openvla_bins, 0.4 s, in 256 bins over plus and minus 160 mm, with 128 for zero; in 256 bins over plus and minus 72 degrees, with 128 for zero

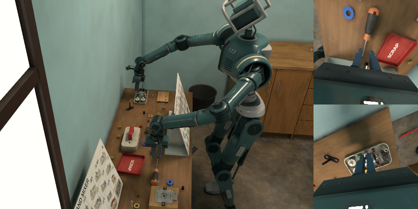R -138 -109 2287, -15 79 60, 24 -56 80, 7. L -1 260 1699, -2 82 57, -100 -7 7, 21. Base. Camera 1275, 2 -82 -56

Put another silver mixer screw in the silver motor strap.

128 130 129 128 128 128 0 127 149 142 128 130 129 48 128 128 128
